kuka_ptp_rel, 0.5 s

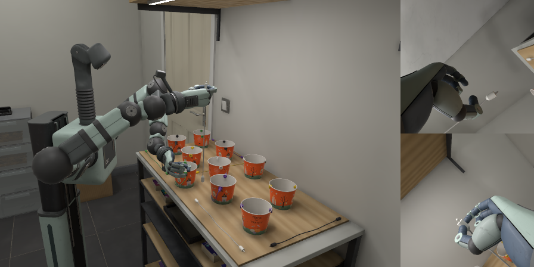R joints 148 67 68 108 19 1 34, 527 -192 520, 34 93 17, 94 -34 0, 2, tips 15 28 91, 15 47 92, 6 37 52, -8 35 47. L joints 132 -1 55 115 -2 47 -124, 472 -184 213, 95 -26 -18, 26 97 0, 14, tips 14 -21 91, 14 -58 92, 6 -36 62, -9 -34 55. Torso joints 705. Base. Camera 527 -1122 677, -2 95 -32, 100 3 2

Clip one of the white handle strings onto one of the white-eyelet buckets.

R: PTP_REL {A1 0.05, A2 0.03, A3 0.02, A4 0.05, A5 0.05, A6 0.01, A7 0.02}
R: GRIP(0.0)
L: PTP_REL {A1 -1.21, A2 -0.50, A3 -2.42, A4 -2.50, A5 -4.09, A6 -1.50, A7 -2.97}
L: GRIP(14.2)
